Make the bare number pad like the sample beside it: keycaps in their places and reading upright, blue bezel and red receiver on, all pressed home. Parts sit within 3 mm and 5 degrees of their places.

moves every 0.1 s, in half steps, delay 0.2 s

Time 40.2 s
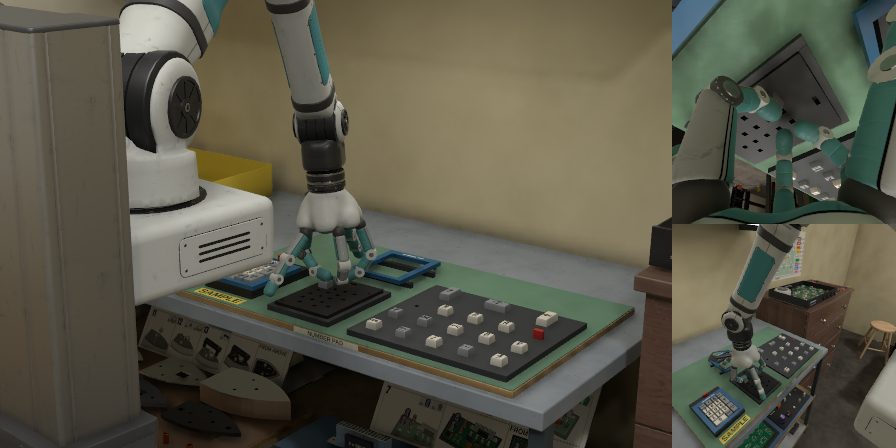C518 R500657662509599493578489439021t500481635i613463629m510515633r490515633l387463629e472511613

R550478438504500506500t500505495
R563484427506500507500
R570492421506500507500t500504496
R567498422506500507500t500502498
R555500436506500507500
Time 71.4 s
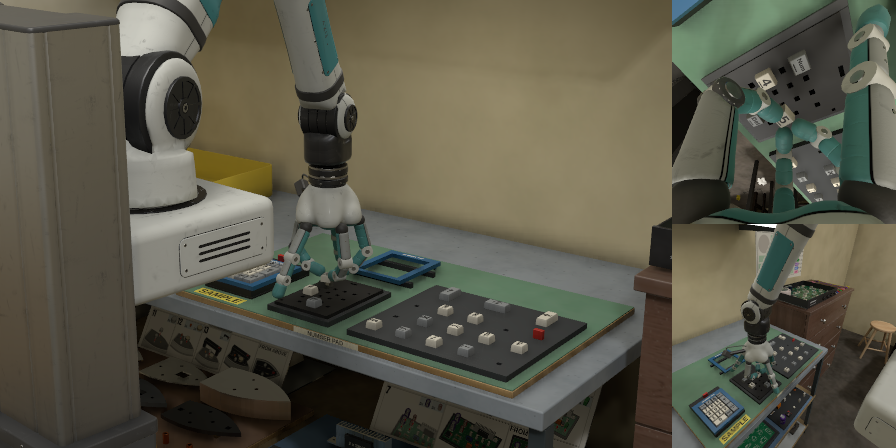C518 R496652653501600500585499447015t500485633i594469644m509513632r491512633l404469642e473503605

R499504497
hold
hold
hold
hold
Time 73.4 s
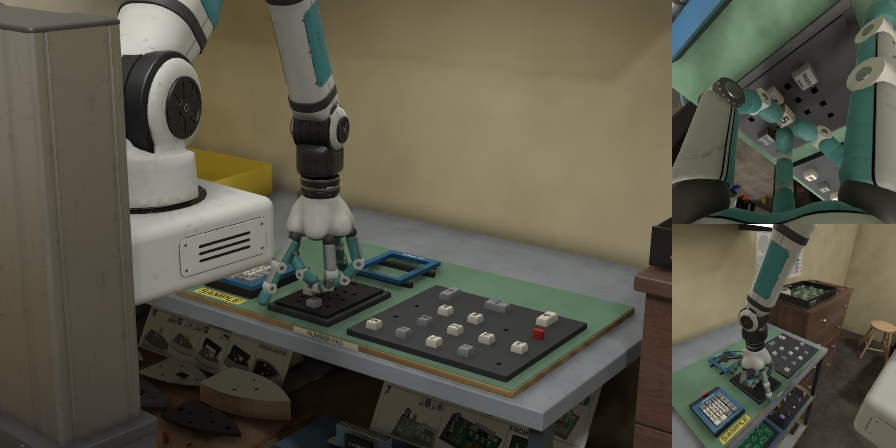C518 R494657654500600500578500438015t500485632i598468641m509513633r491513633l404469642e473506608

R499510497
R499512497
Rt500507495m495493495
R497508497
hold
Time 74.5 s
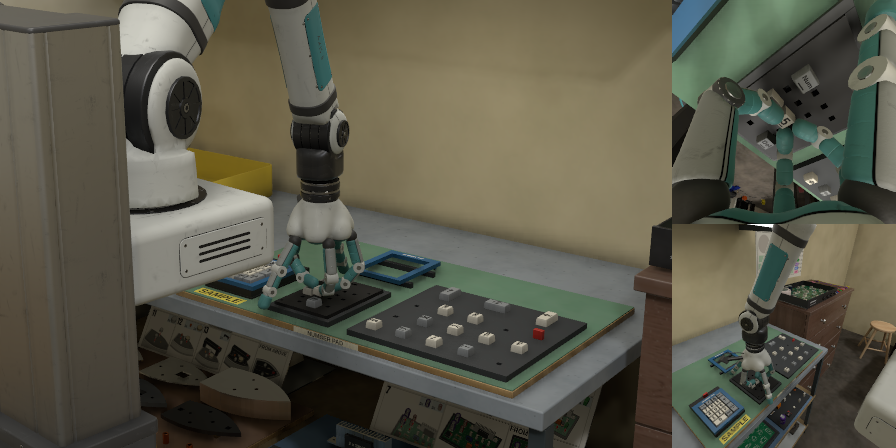C518 R494658654500600500578500438015t500486631i599468640m510514633r491514633l404469642e473506609

R499488497t500499500m501501500r499501500
R500486496i502499499l498499499
R502486496499500497500t500498501i506498495l491497494
R507490494496500494500
R511494489493500491500i508498494
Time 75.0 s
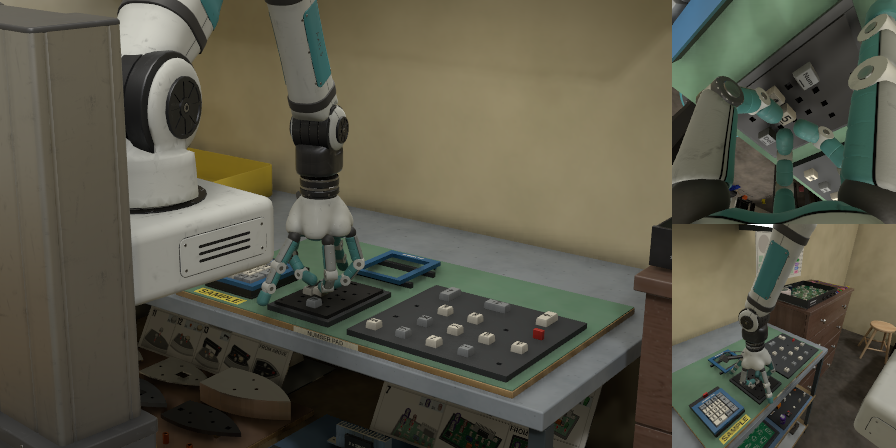C518 R494657654500600500578500438018t500484631i599468640m510515633r490515633l403468642e473505608

R514498488491500490500i509497492l491497492
R513500490491500490500
R507504494495500491500i504499496m500499500
R502506496i502499498l493498494
R500508496500500500500i502499498
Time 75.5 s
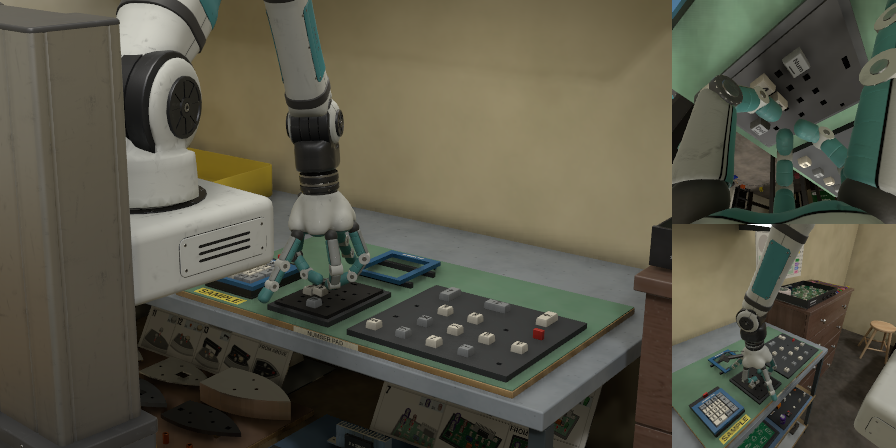C518 R497656652508599493578490438020t500483632i609465633m511515633r490515633l394465635e472505609

R500512496l496499496
R500514496t500499502i504499496l498499497
R498516495t500497504l498499498
R499518493t500496505i503499498
Rt500494506i505499496
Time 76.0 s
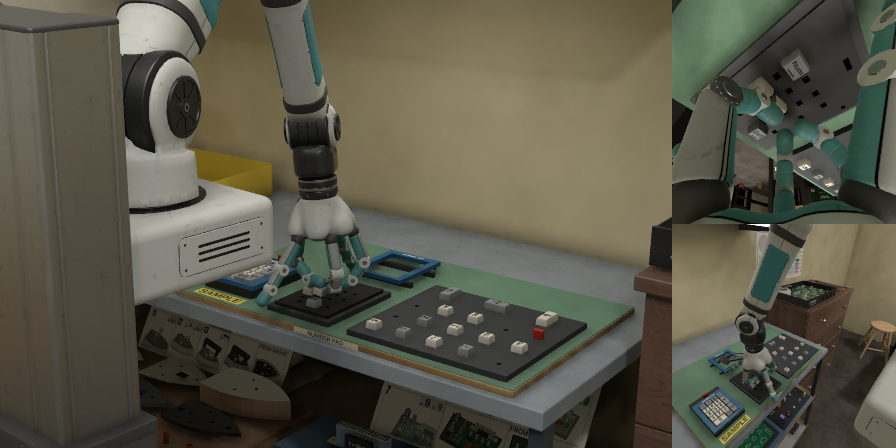C518 R497657652509599493578488438018t500485629i608465634m511514633r490515633l390464632e472506610

R500510494t500494506i504499496r499499499l498500498
Rt500493507i503499497
Rt500492508
hold
R500508494t500491509
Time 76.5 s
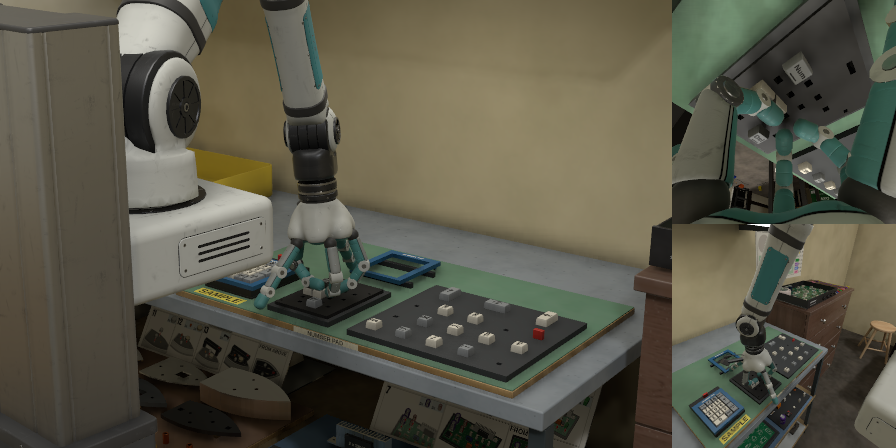C518 R497659652509599493578489438017t500485629i612464630m511514633r489514632l387464629e472507611

R500492494t500490509
R502476490t500490509
R511470479500500500500t500491507
R523472460503500503500t500499500
R538478440504500506500t500505496
R549484425506500507500t500507494
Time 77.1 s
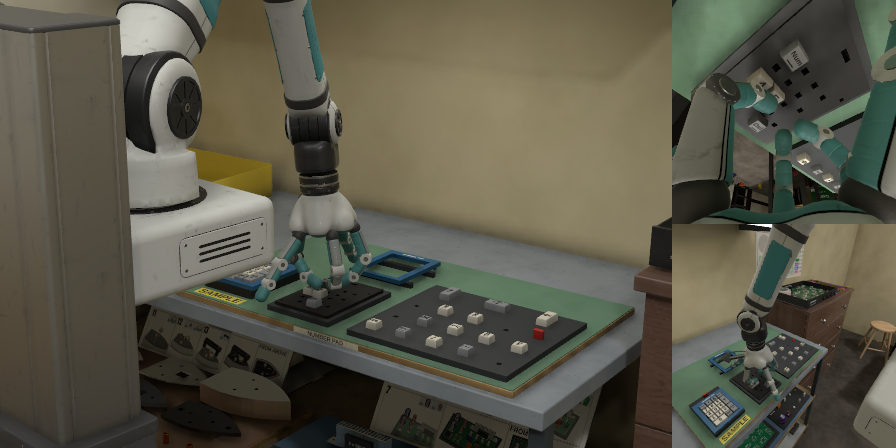C518 R498655650509599493578489438024t500476638i612463629m511514633r489514632l387464629e472504607

R551492419506500507500
R548498421506498507500
R540500436506498507500
R529500451
R515500474501500503500
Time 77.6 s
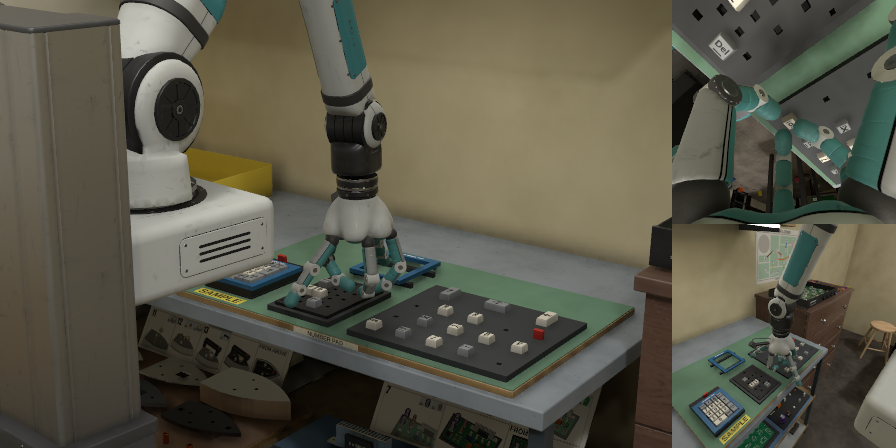C518 R510651631502600498579497438020t500482633i613463629m511514633r489514632l387464629e481498595

R504498491
hold
hold
R499510497
R499520497
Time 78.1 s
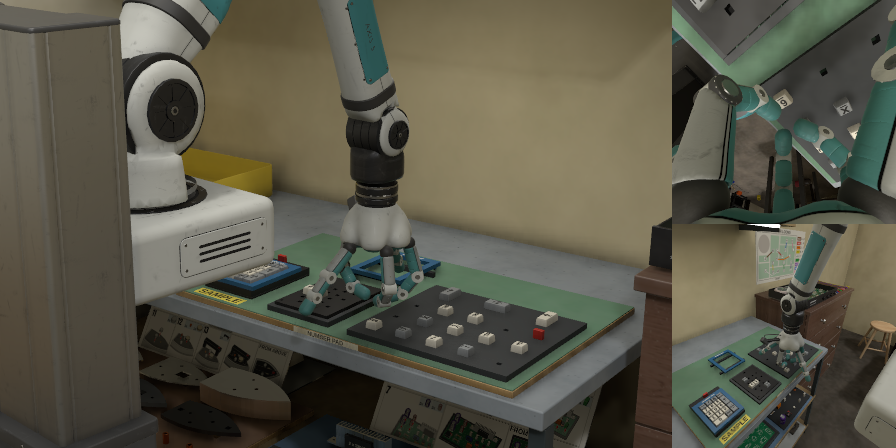C518 R514652625500600500579500439020t500482633i613463629m511514633r489514632l387464629e484497591

R501526498
R501526498
R499522497
R499518497
R499512497
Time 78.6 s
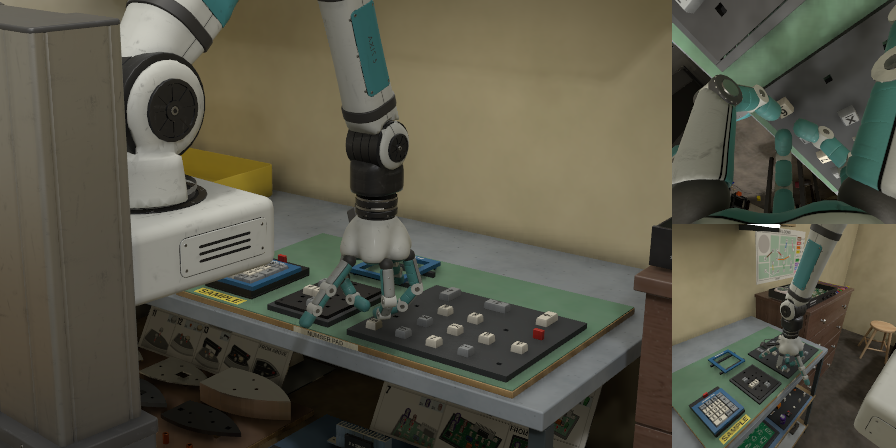C518 R514657625500600500579500439020t500482633i613463629m511514633r489514632l387464629e487501594

R501506498
R501502498
hold
hold
Rt500502500m499498500r501499501
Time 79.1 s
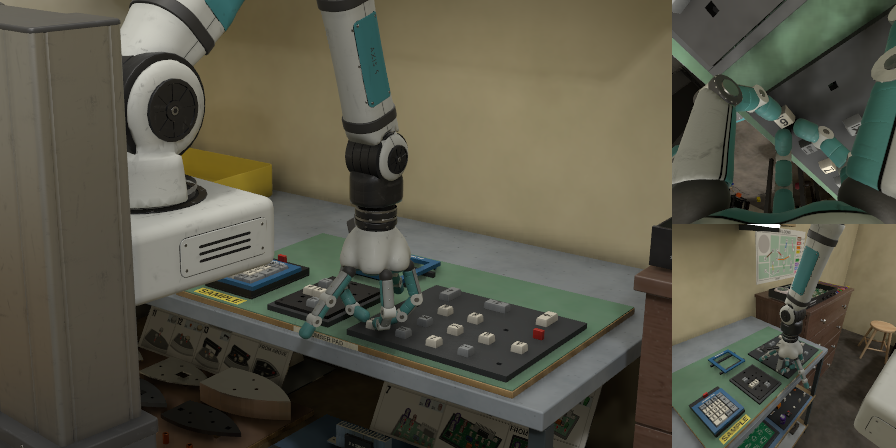C518 R514660625500600500579500439020t500482633i613463629m511514633r489514632l387464629e488503596

Rt500505500m497496500r503497501
Rt500505500
Rt500505500m496496500r504496500
Rt500502498m499498498r501498498l501500501
Rt500504496i497501502m497497496r503497496l503501503
Rt500506494i494502505m496495494r504495494l506502505
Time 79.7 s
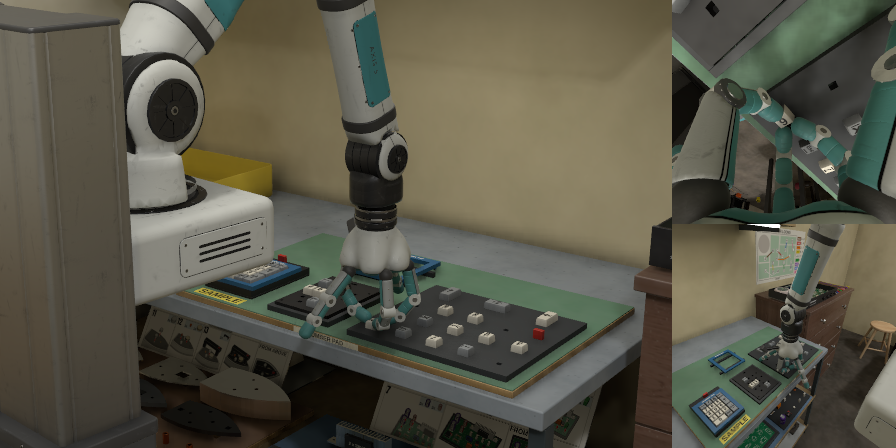C518 R514660625500600500579500439014t500485634i613463629m509512635r491513635l387464629e488503596

Ri494502505l506502505
Ri494502505l506502505
Ri494502505l506502505
Ri494502504l506502505
Ri494502504l506502504
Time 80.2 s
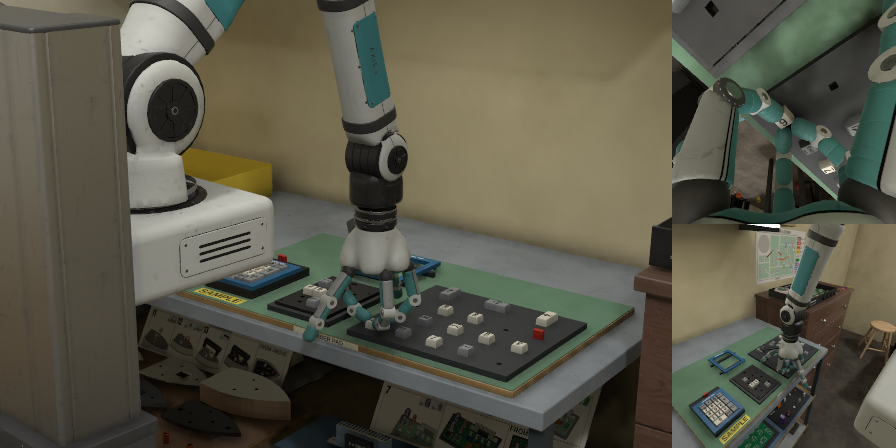C518 R514660625500600500579500439015t500485633i606466635m509512633r490513633l394466635e488503596

Ri494502504l506502504
Ri493502504l507502504
R501496498i493502504l507502504
R501494498i493502504l506502503
R499492497i494502503l505501503
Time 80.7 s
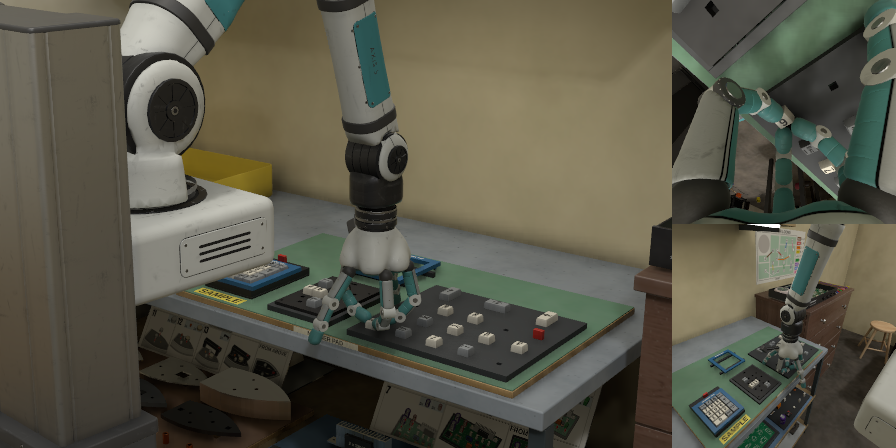C518 R514660625500600500579500439015t500485633i597468641m509512633r490513633l403469641e488503596

R499488497i495502503l504501502
R501486498
R500482500500498500500
R492476510500480500500
R484470524500458500500
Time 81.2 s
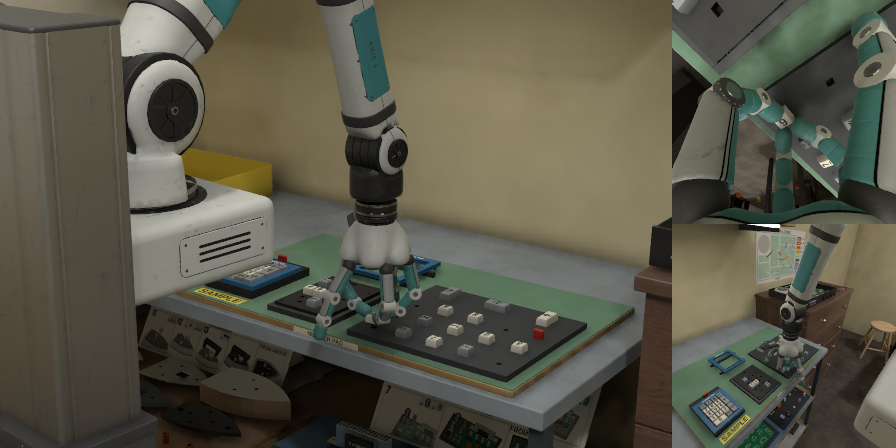C518 R514658625500600500579500439015t500485633i590471645m509512633r490513633l410471645e487502595

R475472539500430500500
R467478553500408500500
R464488561500398500500
R461496562500394500500
R462502560500394500500
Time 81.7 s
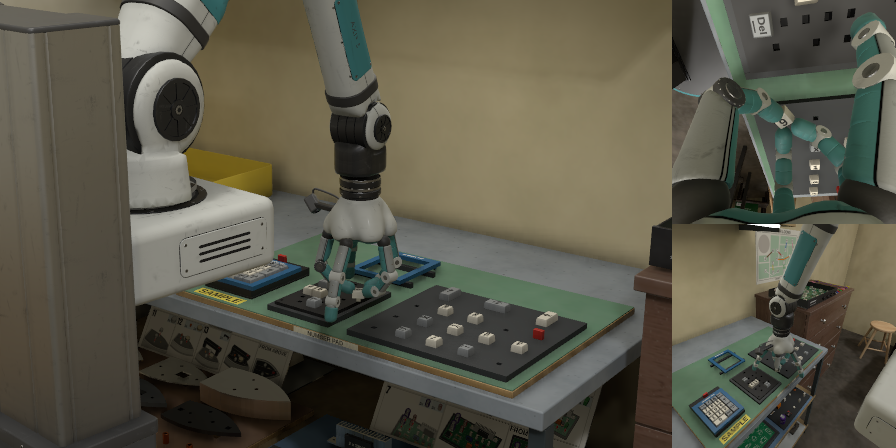C518 R508651635500600500600500495015t500485633i589471645m509512633r490513633l410471645e481499596

R463506556500400500500
R473510545502420501500
R481510529502446501500
R490508513500472500500
R497504501
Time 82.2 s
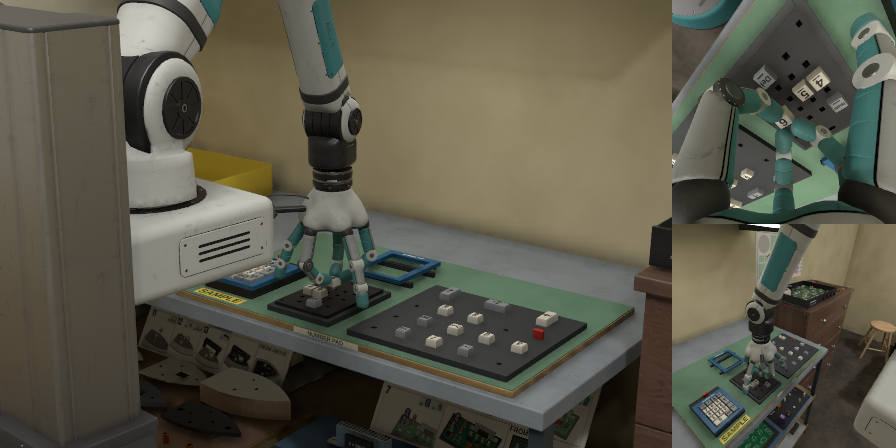C518 R498653650501600500568500573015t500485633i589471645m509512633r490513633l410471645e475502604

R501502498
hold
hold
hold
R500502496502500501500t500508494m496493494r506494494
R500508496m495493494r506493494l501500500
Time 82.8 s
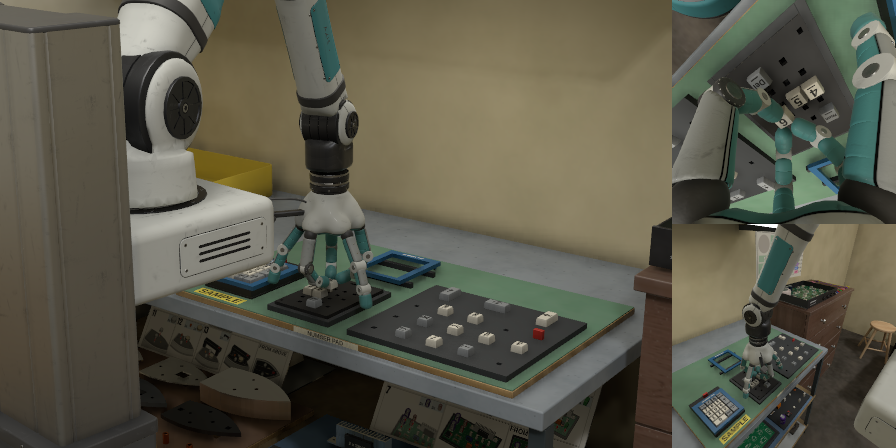C518 R498655652501600500562500578015t500485633i589471645m509512633r490513633l410471645e474504606

R499508497
R501508498
R501506498
R501504498
R499504497
